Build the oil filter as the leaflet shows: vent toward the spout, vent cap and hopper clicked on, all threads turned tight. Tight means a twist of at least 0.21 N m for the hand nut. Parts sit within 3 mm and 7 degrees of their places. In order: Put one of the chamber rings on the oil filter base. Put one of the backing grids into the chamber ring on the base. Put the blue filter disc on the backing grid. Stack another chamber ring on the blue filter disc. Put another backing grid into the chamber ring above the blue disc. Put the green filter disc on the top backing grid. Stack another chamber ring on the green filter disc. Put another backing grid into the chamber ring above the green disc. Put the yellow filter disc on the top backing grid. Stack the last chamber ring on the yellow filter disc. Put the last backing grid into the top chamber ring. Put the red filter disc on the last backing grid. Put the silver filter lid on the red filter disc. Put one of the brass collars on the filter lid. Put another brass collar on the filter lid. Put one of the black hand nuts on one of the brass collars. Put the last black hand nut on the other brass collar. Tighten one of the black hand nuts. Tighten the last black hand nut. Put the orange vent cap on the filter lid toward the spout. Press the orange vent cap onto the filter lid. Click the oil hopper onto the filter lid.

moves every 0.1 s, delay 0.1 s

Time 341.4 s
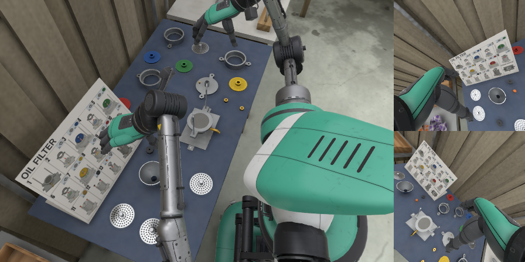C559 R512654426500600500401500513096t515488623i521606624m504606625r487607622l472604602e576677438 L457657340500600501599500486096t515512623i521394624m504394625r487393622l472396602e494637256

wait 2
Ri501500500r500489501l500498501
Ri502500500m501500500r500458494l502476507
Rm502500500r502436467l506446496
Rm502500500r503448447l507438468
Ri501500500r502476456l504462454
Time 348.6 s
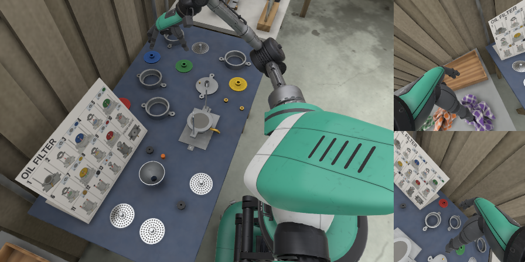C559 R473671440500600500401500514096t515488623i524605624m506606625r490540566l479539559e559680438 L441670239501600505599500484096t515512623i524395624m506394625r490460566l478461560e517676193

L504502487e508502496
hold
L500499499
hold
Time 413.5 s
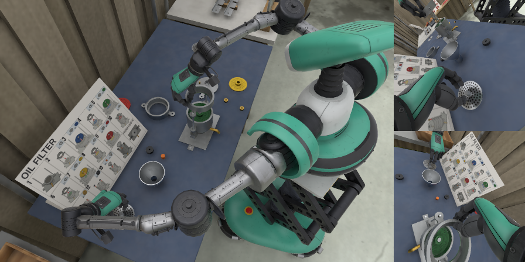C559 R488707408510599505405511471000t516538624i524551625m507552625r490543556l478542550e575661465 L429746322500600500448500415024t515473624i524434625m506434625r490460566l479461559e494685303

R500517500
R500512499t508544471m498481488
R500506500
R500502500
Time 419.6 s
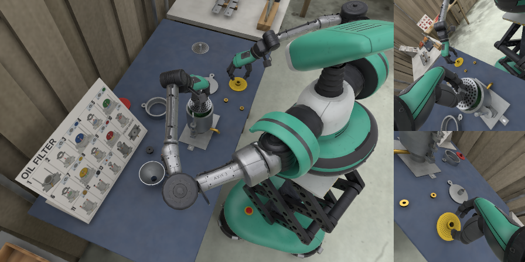C559 R544746472500600500400500503037t515520624i524573625m506573625r490540566l479539560e650684494 L499711414500600500434500425005t515463624i523443625m505444625r490457556l478459551e486686318

R500500500
hold
hold
R499500500
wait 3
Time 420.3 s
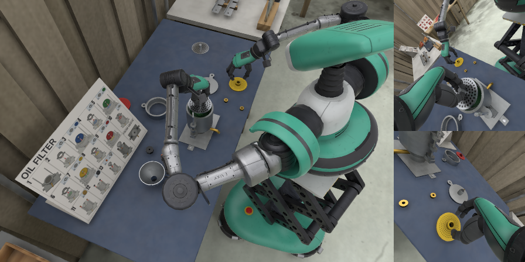C559 R544746472500600500400500503037t515520624i524573625m506573625r490540566l479539560e650684494 L499712414500600500434500425005t515463624i523443625m505444625r490457556l478459551e486686318

R502509498 L500505499502500499500
R503517496 L500511498503500498500
R502518497 L500514498503500498500
R501513499 L500513500502500498500
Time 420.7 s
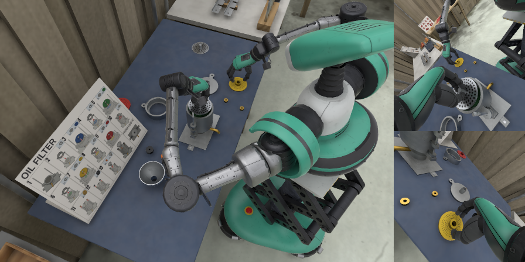C559 R545750472500600500400500503037t515520624i524573625m506573625r490540566l479539560e650686494 L499714413501600502434502425005t515463624i523443625m505444625r490457556l478459551e487686316

R500507500 L500513500
L500513500
L500512500
L500511500
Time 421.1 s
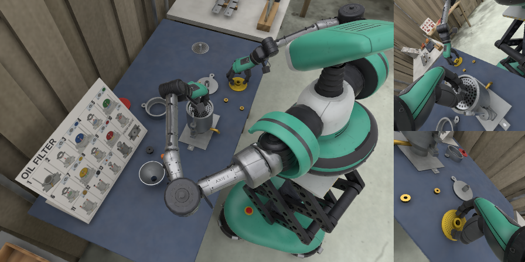C559 R545754471500600500400500503037t515520624i524573625m506573625r490540566l479539560e650687494 L499720414503600504434505425005t515463624i523443625m505444625r490457556l478459551e488687314

Lt499491497i499507497
L501501500
hold
hold
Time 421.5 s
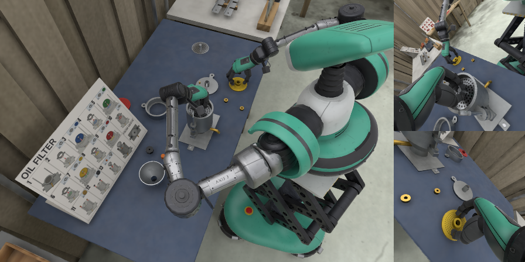C559 R545753471500600500400500503037t515520624i524573625m506573625r490540566l479539560e650687494 L499723414503600504434504425005t514464624i524444625m505444625r490457556l478459551e488688314

R500500500t500502500i500498500m500498500 Lt500493498i499504499m500503499
R500501500t500508500i500492500m500492500 L500499500t500498500i500501500m500501500
Rt500511500i500488500m500489500 Lt500501500i500499500m500499500
Rt500511500i500492500m500490500 L500499500t500501500i500499500m500499500
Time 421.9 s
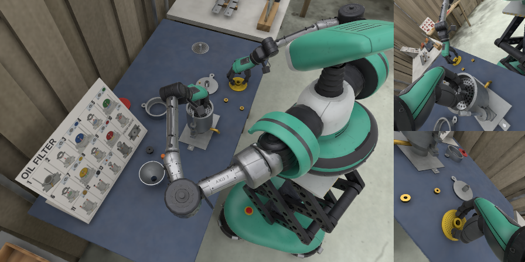C559 R545754471500600500400500503028t515525624i524568625m506568625r490540566l479539560e650687494 L499723414503600504434504425006t514464624i524443625m505443625r490457556l478459551e488688314

Rt500505499i500498499m500498499l500500499 L500498500t500502500i500498500m500498500
Rt501511496i499496498m499496497r500500497l500500498 L500496499t500502500i500498500m500497500
Rt502519493i499492497m499491496l501500497 L500487499t500505500i500494500m500493500r500501501l500501501
Rt501519494m499490496r500500497 L499476501500501500500t501507500i500493500m500492500r500501502l500501504
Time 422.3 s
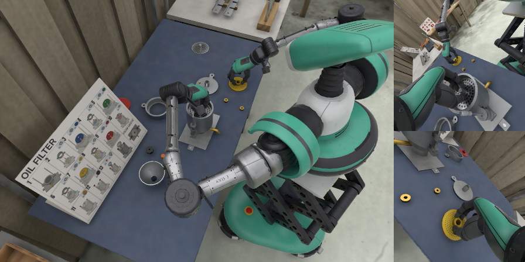C559 R545754471500600500400500503018t516531623i523563625m506565625r490540564l478539558e650687494 L499722413503600504434505425011t514467624i524441625m505440625r490457556l478459551e488688314

Rt500515496r500500497l501501497 L491465508500504501500i500493500r500502506l500501503e491496520
R501498500t500511497i499495499m500492497r500500497 L480462516499508501500m501497500r500501504l501501506e486498535
R500487498l500500498 L466478527499514501500r500503504e484503552
R498473494500499500500r500500497l500500498 L456501535499518501500r500501505l501501504e486507562
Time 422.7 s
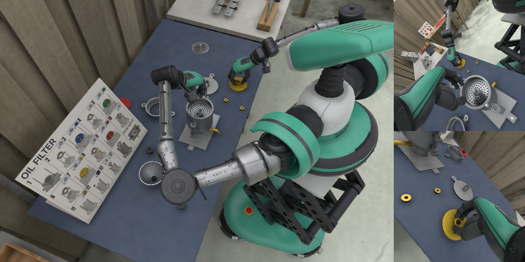C559 R545753471500600500400500503017t516531624i524562625m506564625r490540561l479540555e650687494 L493708418502600503428504431025t515473624i524433625m506433625r490459561l478460556e484686322

R494463483500496500500l500500498 L455523536498519501500l500500502e492509562
R489457471500494500500 L458536533499517502500r500499503e497509558
R485452465500495500500t499512496r500501498l500501498 L464545529500515502500e502509550
R484451465499497500500t499514496i499493498m500491497 L469551525500513502500r500500501e505510548
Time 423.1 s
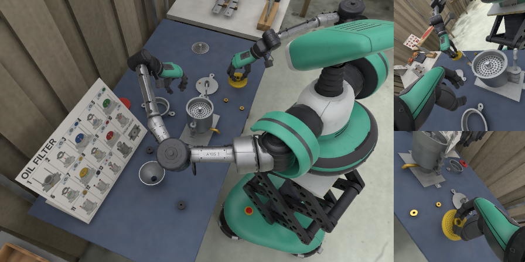C559 R542737463500600500400500497017t516531624i524562625m506564625r490540558l479540553e647683495 L475718433502600501412502452025t515473624i524433625m506433625r490460565l478461559e481690347

R482450466499498500500t500516494i499492497m500490496 L475552520500510502500e508510540
R481451467t500518494i499492497m500489496r500501499l500501499 L482549514500507502500e508510531
R479452467 L490539507500504502500
R477454466t500511497i499496499m500492497 L496528502
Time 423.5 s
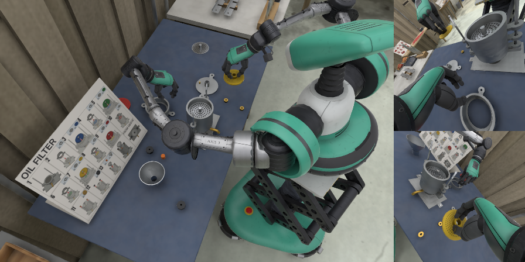C559 R534716448500600500400500495016t515531623i524561624m506564625r490541557l478542551e633674496 L466739440501600500406501465025t515473624i524433625m506433625r490460566l478461559e484694364

R475456464500501500500r499501499 L499515500500501501500
R472460462500502500500e453472485
R466469461499502500500t500512496e449473478
R462479459499503500500e449480475
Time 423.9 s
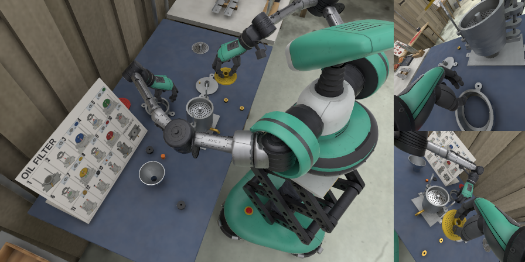C559 R523698433500600500400500497017t515531624i524561625m506564625r490542556l478542551e613663492 L465745440500600500406500466025t515473624i524433625m506433625r490460566l478461559e485696367

R459497460500503501500t500513496i499495498r500501500e450489472
R459514463500503501500t501515495i499494498m500491496e454496471
R465529471500503501500t501518495i499493498m500490496
R474537480500503501500t501519494m499489496
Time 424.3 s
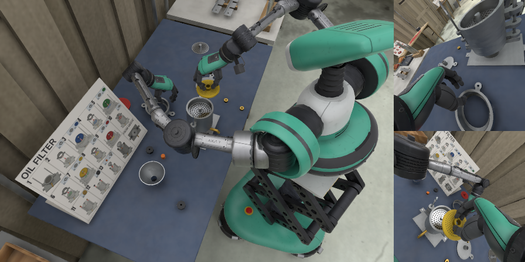C559 R506699416501600500400501501016t515531623i524561624m506564625r490543556l478542551e592657480 L465745440500600500406500466025t515473624i524433625m506433625r490460566l478461559e485696366

R486534489t501520493i498491497m499488495
R495526496
R499515500
Rt500512497i499494499m500491497
